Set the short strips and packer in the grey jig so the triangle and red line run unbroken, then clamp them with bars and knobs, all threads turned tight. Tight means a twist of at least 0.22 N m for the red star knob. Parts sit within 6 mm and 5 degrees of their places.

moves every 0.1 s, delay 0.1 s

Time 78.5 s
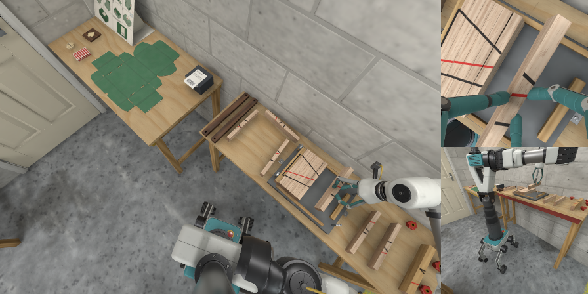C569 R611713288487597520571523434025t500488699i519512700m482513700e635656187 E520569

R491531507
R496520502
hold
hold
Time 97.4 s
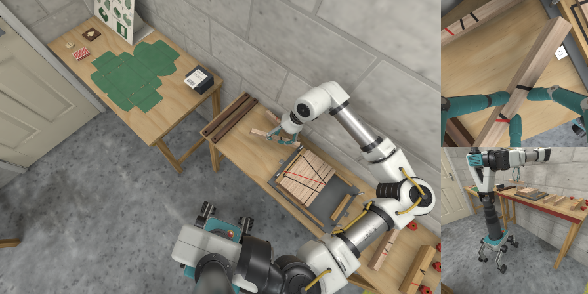C569 R563708336487599508461503408025t500487699i518512700m482512700e630651260 E520569

R547499452495547509500
R547499451494547510500
R547498452493547510500e518504420
R547498452493546510500
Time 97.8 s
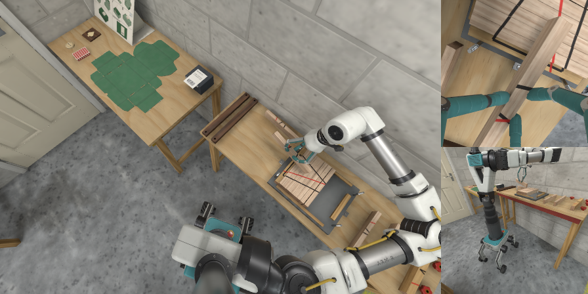C569 R579709320481598512417491445025t500487699i518512700m482512700e639654233 E520569

R547498452492546511500
R547499452491546511500
R547499452491546512500
R547499453490545512500
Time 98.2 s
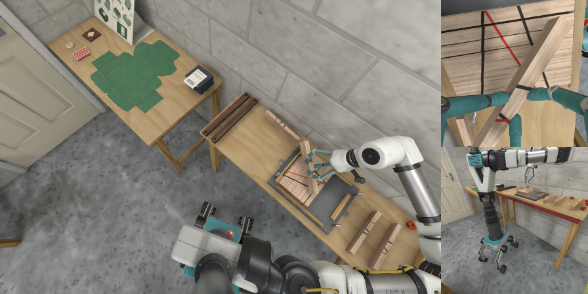C569 R593708306476596515403477492025t500487699i518512700m482512700e640655213 E520569

R546500453490545512500
R544503455489543512500
R533515464491535510500
R520528476493524507500
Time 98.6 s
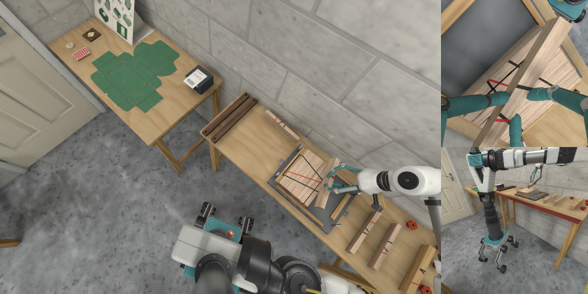C569 R611709288470594519422465552025t500487699i518512700m482512700e634657185 E520569

R507534489496513504500
R500532497
R497520500
hold
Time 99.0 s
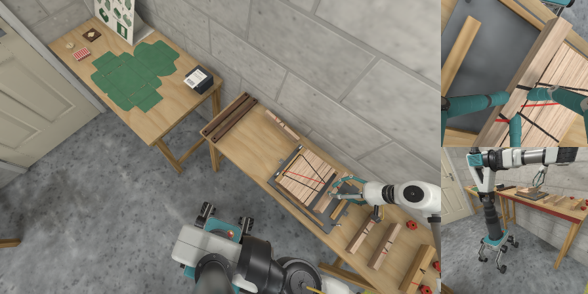C569 R615720284468593519434464565025t500487699i518512700m482512700e632657181 E520569

hold
hold
R498507502503500501500
R497515503505500503500e498504493
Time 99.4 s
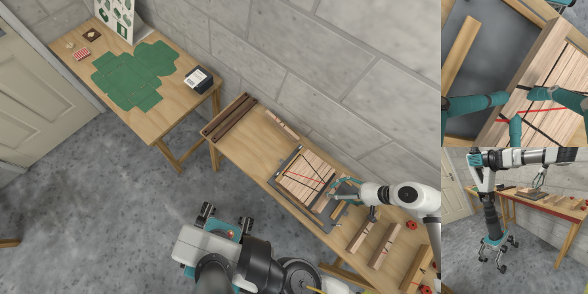C569 R614723284468593520434463565025t500487699i518512700m482512700e632657181 E520569

R497517503
R499511503
R500505503
R500502504501500500500
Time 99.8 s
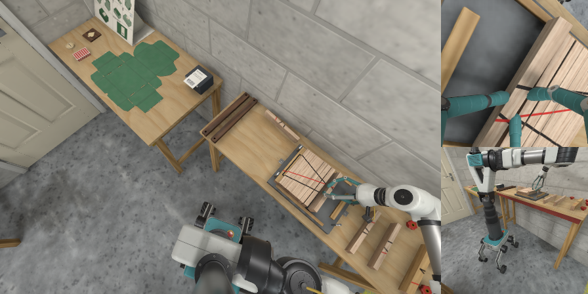C569 R614728286466591523435459564025t500487699i518512700m482512700e632658180 E520569

R499501502502500499500
R498501499503500498500
R497503498504500497500
R496504498504500496500
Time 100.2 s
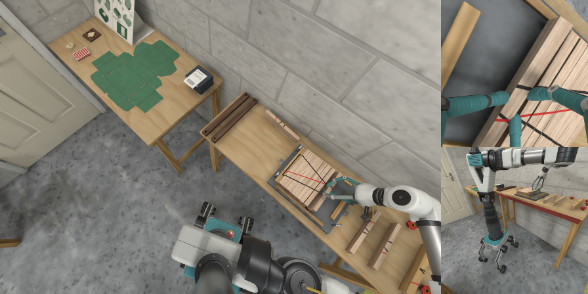C569 R614729286467591526434458562024t500487699i518512700m482512700e631658179 E520569

R495503499
R494501500
R495500501
R495499502
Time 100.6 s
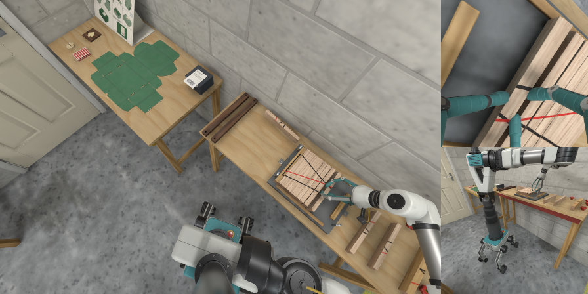C569 R613730287470591528433459562024t500487699i518512700m482512700e631657177 E520569

R497499501
hold
R498499500
hold
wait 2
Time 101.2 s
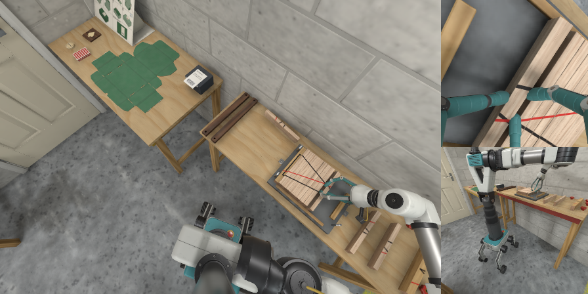C569 R612731287469591528433459562024t500487699i518512700m482512700e631658178 E520569

Rt500523492i500498500m501499500
Rt500508498i500499500
Rt500499500i500499500m500499500
Rt500496500i501497499m499497499
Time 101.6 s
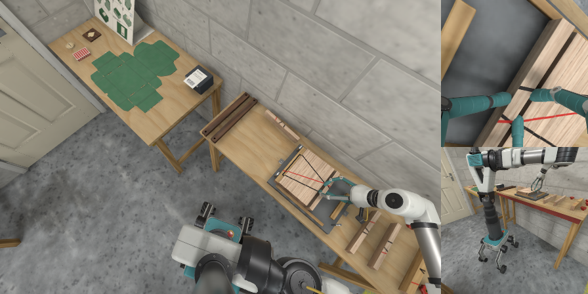C569 R612731287469591528433459562028t500488699i519516701m481515701e631658178 E520569

R499497499t500497500i502498499m498498499
R499496499t500498500m497500500
R498493500t500494500i504501500m496501500
R498489500t500492500i503500500m497500500
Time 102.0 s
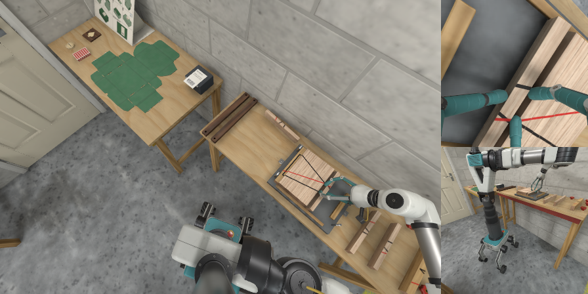C569 R612730287469591528433459562033t500482699i521514700m478514700e631657178 E520569

R501480498i501499500m499499500
R506472492500500499500t500498501i498498500m502498500
R517470482498500497500
R527473471496500495500
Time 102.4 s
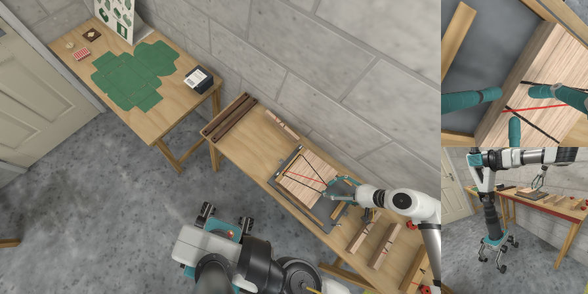C569 R615722285471592527432460562036t500476700i521513700m478513700e630657176 E520569

R536482463494500494500i499499500e490501480
R542491458493500493500e489502480
R544496456493500492500
R544498455492500492500
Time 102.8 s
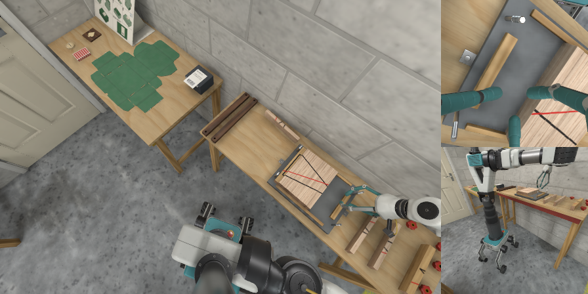C569 R627718273477595522430468564035t500476700i520512700m479512700e627657171 E520569

R544498455492500491500
R544498456492499491500e491499486
R543498456492499491500
R544498456492500492500
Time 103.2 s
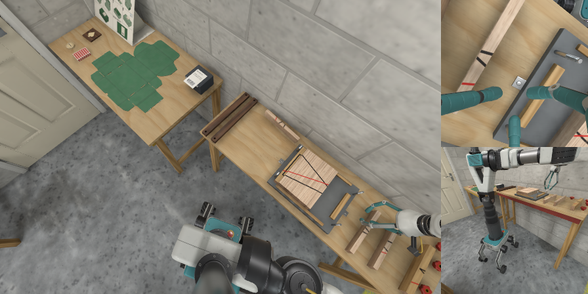C569 R644718257486598513427481566035t500476700i520512700m479512700e623656164 E520569

R543499455492500492500
R542502457492500492500e493496491
R536512463493500492500e494500492
R529523471495500494500
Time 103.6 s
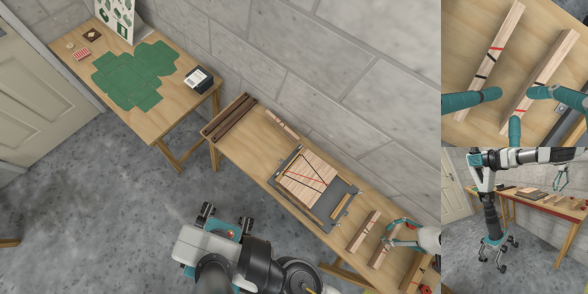C569 R660719241495600504426494567035t500476700i520512700m479512700e620655160 E520569

R517530481497500496500
R508530490
R501520497
hold
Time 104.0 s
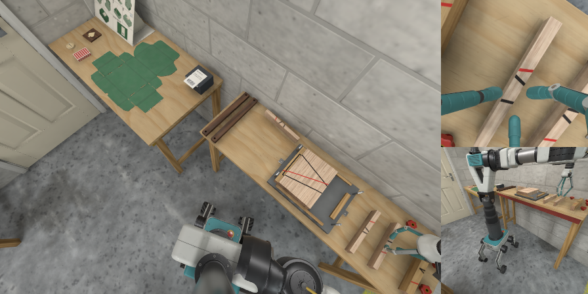C569 R667729234499600500426499567035t500476700i520512700m479512700e619655159 E520569

R498501500
hold
hold
R497503499
R495508499
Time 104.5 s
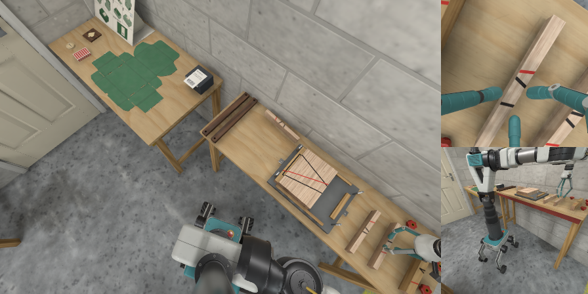C569 R667731234500600500426500567035t500476700i520512700m479512700e618655158 E520569

R495512498
R496512499
R498508499
hold
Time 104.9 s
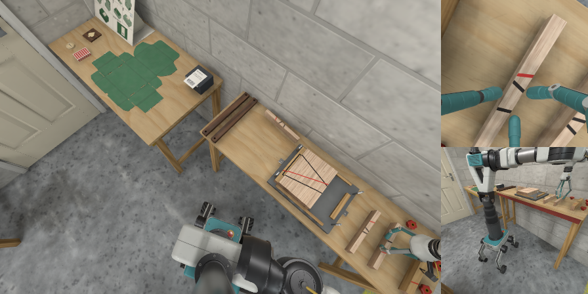C569 R666735234500600500426500567035t500476700i520512700m479512700e618655158 E520569

hold
hold
Rt500515500i497498500m504498500
Rt500520497
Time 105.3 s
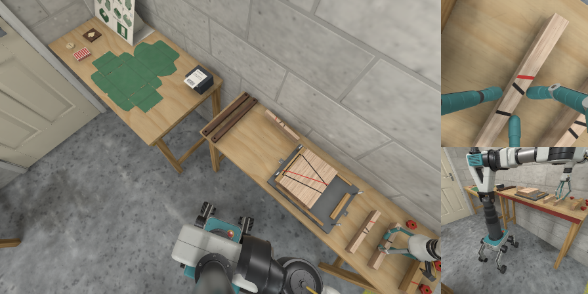C569 R666736234500600500426500567031t500480700i519511700m480512700e618655158 E520569

Rt500521495
Rt500526490i497495499m504495499
R498499500t500526489i496490497m505490497
Rt500526488i494483495m506483495
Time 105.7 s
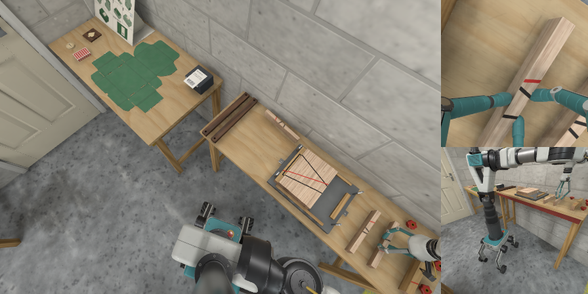C569 R666736234500600500426500567027t500492698i519517701m481518701e618655158 E520569

Rt500526488i493476493m507475493
Ri491473492m510472492
Ri488471492m514470492
hold
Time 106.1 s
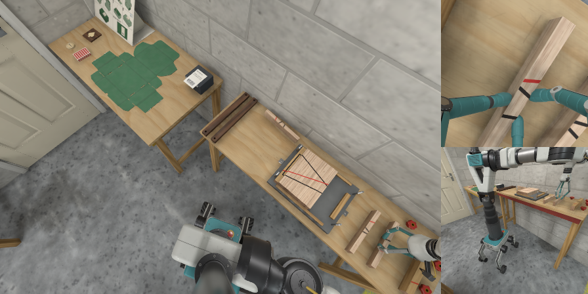C569 R666736234500600500426500567025t500490698i518514699m482515699e618655158 E520569

hold
R499484499e500503500
R499470500e500502500
R499455500e500500500
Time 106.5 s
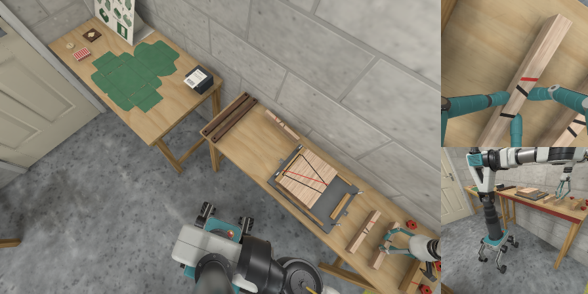C569 R666733234500600500426500567024t500487699i518512699m483513700e618655158 E520569

R498448500500499500500e503498504
R495444503500494500500e504498505
R491447507500487500500e506497508
R485462513501474501500e507500509
